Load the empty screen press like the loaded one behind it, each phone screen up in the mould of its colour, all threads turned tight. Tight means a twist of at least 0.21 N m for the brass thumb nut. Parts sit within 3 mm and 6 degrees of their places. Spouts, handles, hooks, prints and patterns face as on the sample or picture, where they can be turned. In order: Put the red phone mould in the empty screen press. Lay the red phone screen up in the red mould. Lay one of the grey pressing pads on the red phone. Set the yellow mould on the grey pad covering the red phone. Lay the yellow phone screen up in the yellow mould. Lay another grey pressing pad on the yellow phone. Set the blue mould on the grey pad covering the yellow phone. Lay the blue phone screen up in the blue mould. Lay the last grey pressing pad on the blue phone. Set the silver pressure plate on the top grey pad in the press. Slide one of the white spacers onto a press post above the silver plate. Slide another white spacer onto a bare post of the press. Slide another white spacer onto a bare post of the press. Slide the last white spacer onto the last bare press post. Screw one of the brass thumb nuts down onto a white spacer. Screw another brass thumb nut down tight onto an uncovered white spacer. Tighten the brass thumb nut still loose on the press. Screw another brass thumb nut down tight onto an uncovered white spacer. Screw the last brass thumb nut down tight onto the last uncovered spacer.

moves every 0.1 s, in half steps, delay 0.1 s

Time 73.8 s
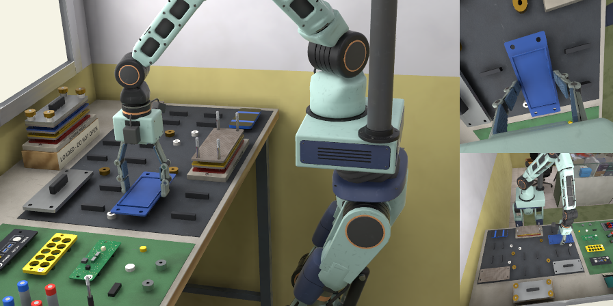C524 R442682613500600500597500474083e506551612

R522400529
R540418550
R555448570
R563478583
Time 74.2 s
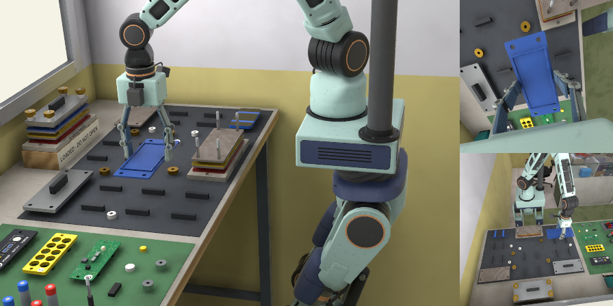C524 R447661619499600500597501474083e519541619

R567498590
R569506589
R569510589e536482539
R568508587e533486534
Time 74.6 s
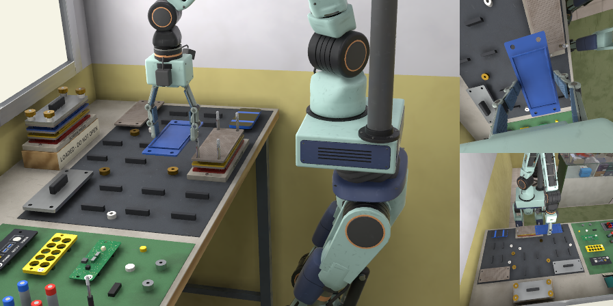C524 R461659639499600500597501474083e529533631

R568508587
R568508587
R559508577
R549506564
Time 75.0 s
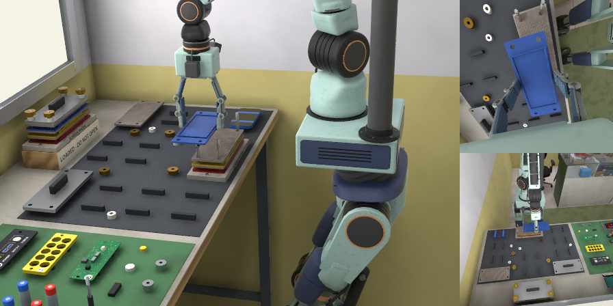C524 R476661658499600499597501474083e537530640

R533504543
R517502525
R506500510
hold
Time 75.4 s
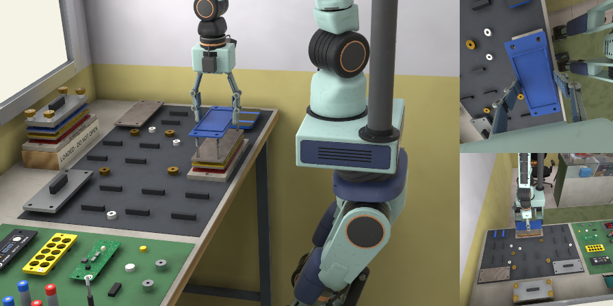C524 R484663668499600500597500474083e540529644

hold
R500500500
hold
R501504502
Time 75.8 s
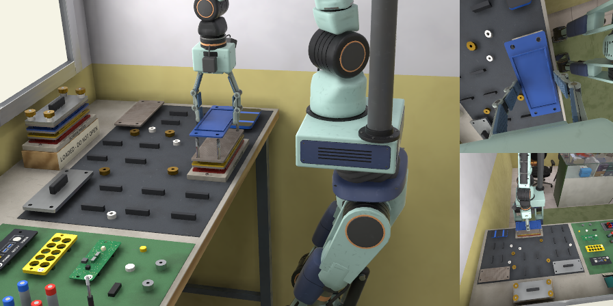C524 R484663668500600500597500474083e540529644

R499510503
R498512501
R500514500
R500526500
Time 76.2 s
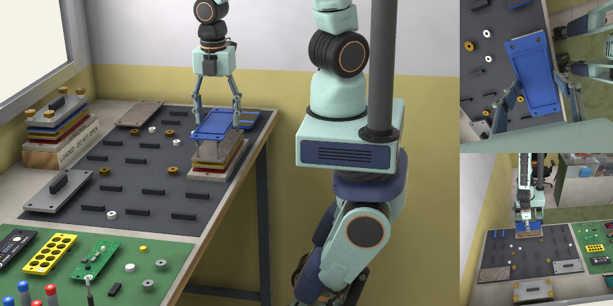C524 R484665669500600500597500474083e538530643

R500538500
R500544500
R503540501
R501530502
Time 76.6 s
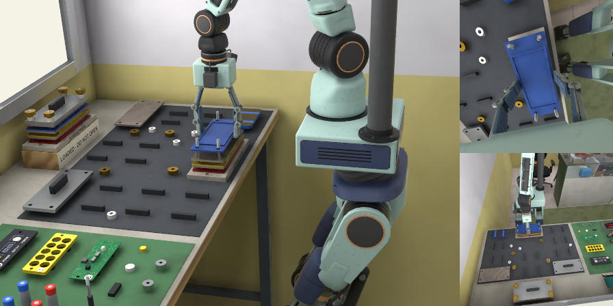C524 R484674669500600500597500474083e529532641

R500520500
R499510498
R500506500
hold
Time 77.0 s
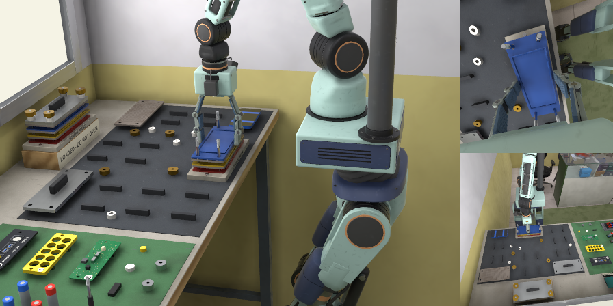C524 R484678669500600500597500474083e524534641

hold
hold
R500500500500500500512
hold
hold
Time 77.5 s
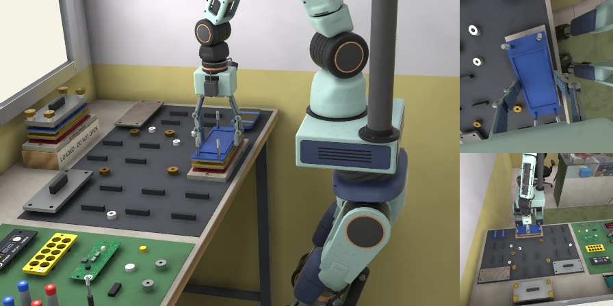C524 R484678669500600500597500474085e523535641

hold
hold
hold
R501478502
R501454506
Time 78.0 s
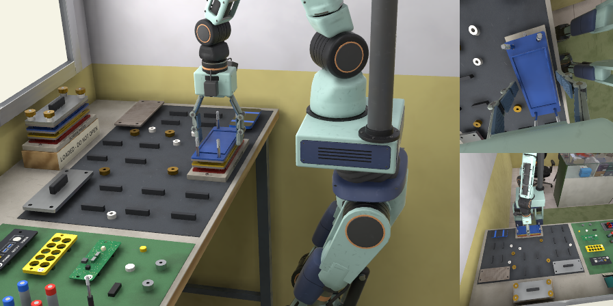C524 R484678669500600500597500474096e523535641

R508434521
R513426541
R520438567
R526464588499500498485
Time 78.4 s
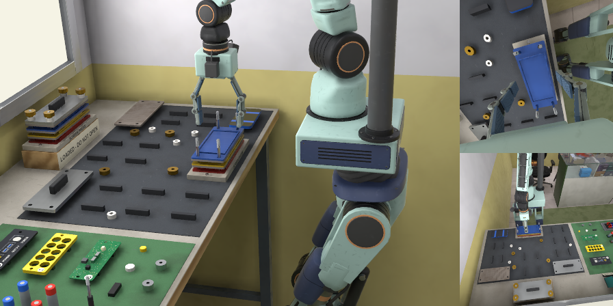C524 R485665674499600500597501474096e537530644

R528490600e476504507
R530504602e452510506
R530510599e445514513
R531512601
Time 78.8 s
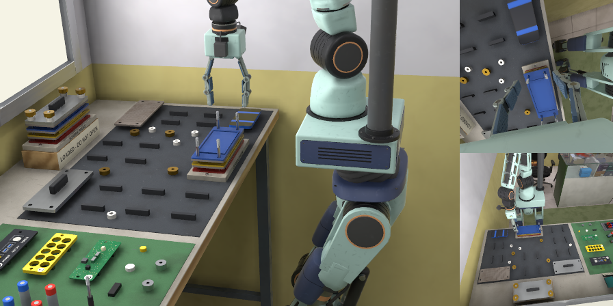C524 R491661694500600499597500474081e535530648

R530514602
R527518598
R526532592
R523546580
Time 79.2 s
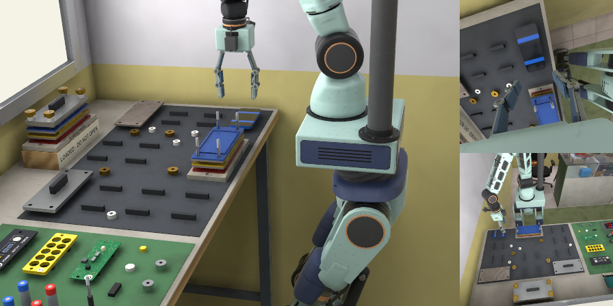C524 R498664716500600499597500474081e523535657

R517554555
R508550528
R504536510
R500522504e498506515
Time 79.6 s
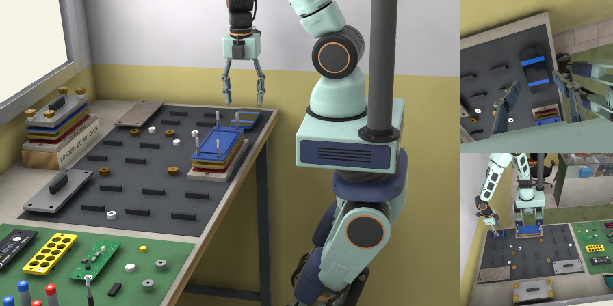C524 R501675729500600499597500474081e513542669

R501512502e502500508
R500508500e499500503
R499504498
hold
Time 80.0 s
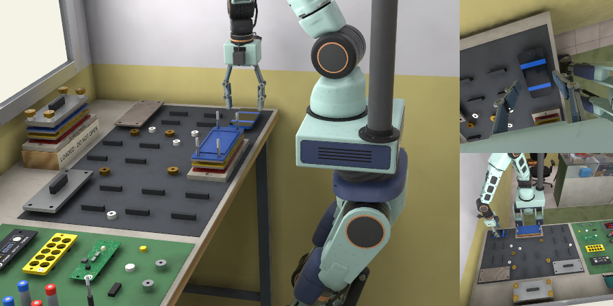C524 R502678730500600499597500474081e513544671

hold
R500514500502500499500e503502512
R500530500e503506524
R501532502e501510525
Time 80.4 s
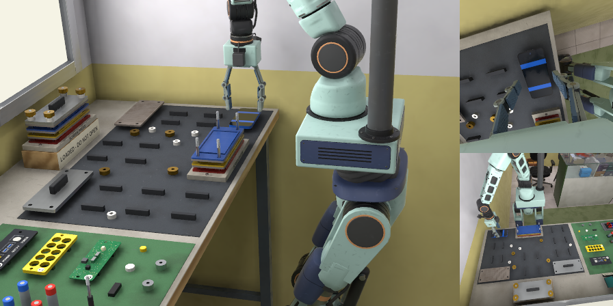C524 R501680729500600500597500474081e513544672

R502524499e503508520
R502514499e504504514
R500508500e505500511
R500504500
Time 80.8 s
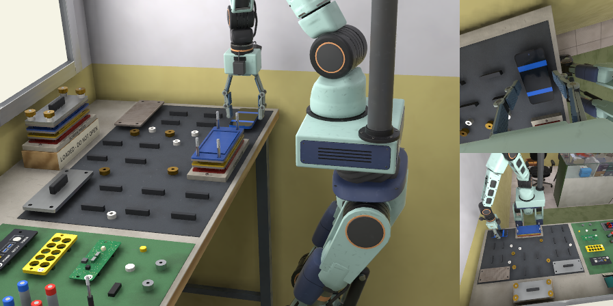C524 R502685729500600500597500474081e513546677

hold
hold
R498500501500500500477
hold
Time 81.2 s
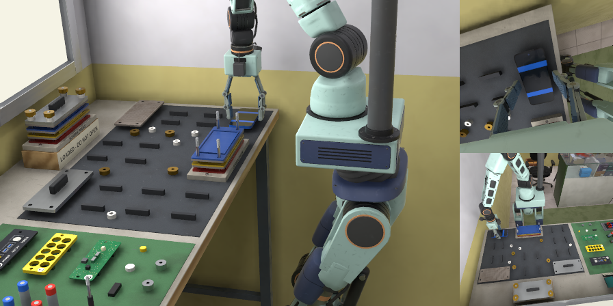C524 R502686729500600500597500474081e513545678

R500500500
hold
hold
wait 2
R500500500500500500490
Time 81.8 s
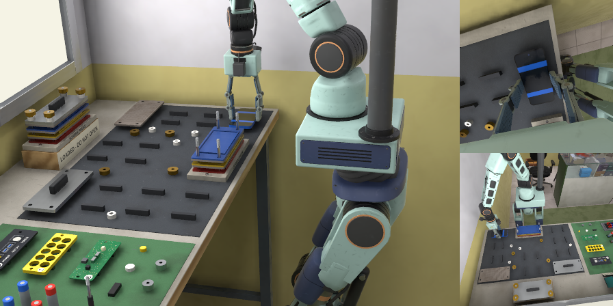C524 R502686729500600500597500474065e513546678

hold
hold
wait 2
R500478500
R499454498
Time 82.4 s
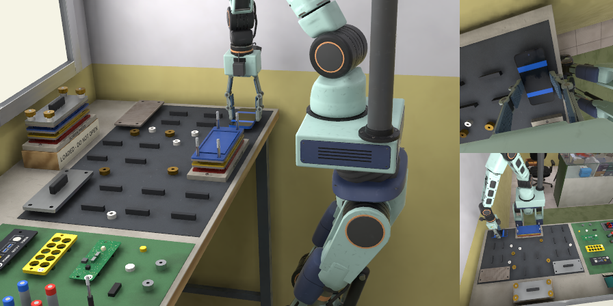C524 R502686729500600500597500474065e513546678

R499428491
R496412482
R488412458
R480428437
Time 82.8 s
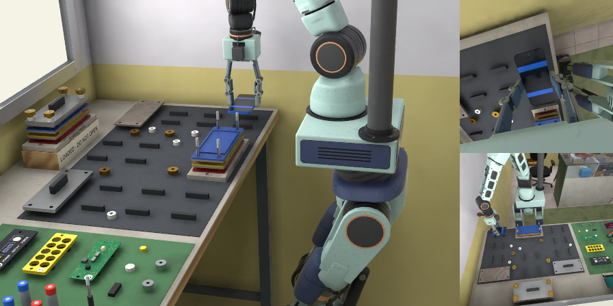C524 R501671727500600500597500474065e521538669

R474454420
R471474407498500501500
R471488403
R472494400
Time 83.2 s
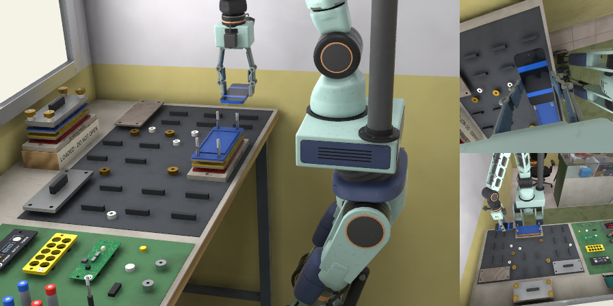C524 R496660710500600501597500474065e534531656

R470496401
R470494401
R470496398
R472498405
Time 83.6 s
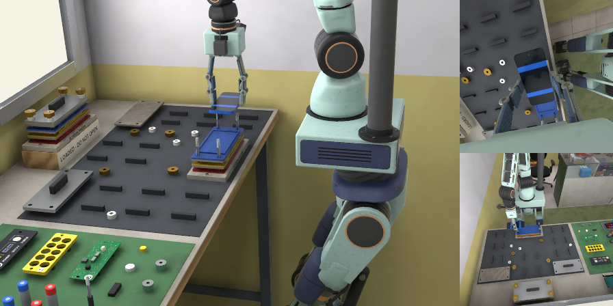C524 R490659688500600501597500474065e542529651

R475502417
R479506435
R487510459
R494510478
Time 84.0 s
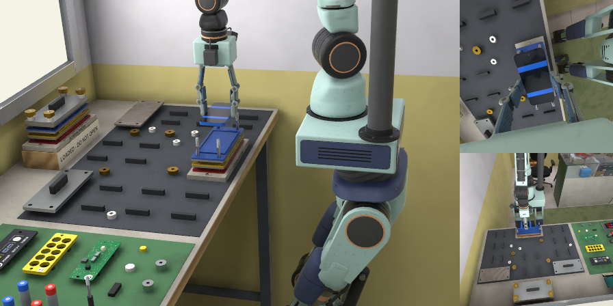C524 R484659670500600501597500474065e544529648

hold
hold
R500500500
R500500500
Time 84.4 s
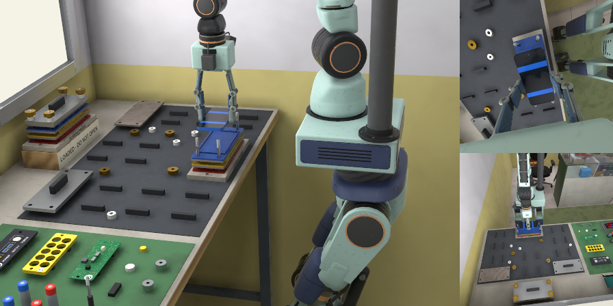C524 R484661667500600500597500474065e543529648

R500504500
R500522500
R500542500
R498552501e448512488
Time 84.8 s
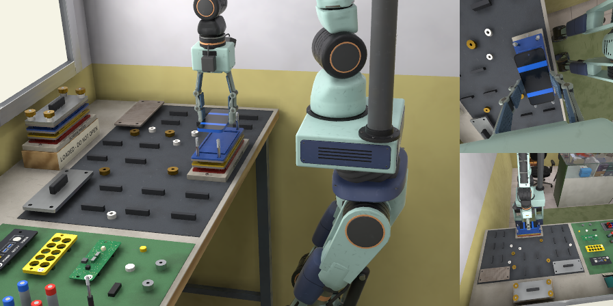C524 R484663667500600500597500474065e541529647

R500550500
R500538500
R500522500
R500510500
